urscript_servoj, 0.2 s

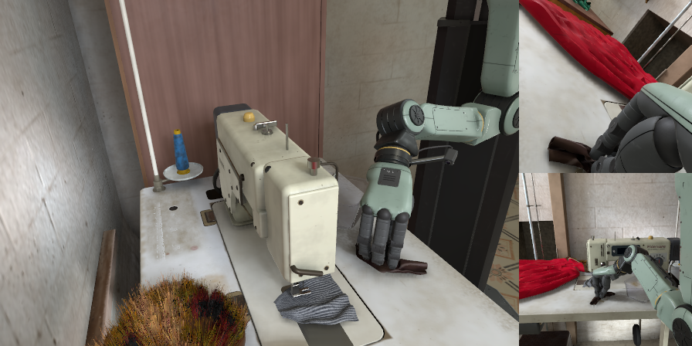R joints 33 -15 119 29 -64 -39, 473 -119 23, 21 1 -98, 98 5 21, 0, tips 18 45 149, 29 60 150, 6 61 150, -16 58 146. Torso joints 623. Camera 1022 -60 449, -78 -44 -44, -47 88 -5
servoj([0.5751, -0.2686, 2.0825, 0.5147, -1.1153, -0.6845])
rq_move(255)
set_thumb([0.018, 0.045, 0.149])
set_index([0.029, 0.060, 0.150])
set_middle([0.006, 0.061, 0.150])
set_ring([-0.016, 0.058, 0.146])
set_torso([0.623])

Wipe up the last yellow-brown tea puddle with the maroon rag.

servoj([0.5344, -0.2589, 2.0523, 0.5031, -1.0433, -0.6459])
set_thumb([0.021, 0.061, 0.144])
set_index([0.027, 0.050, 0.147])
set_middle([0.006, 0.057, 0.148])
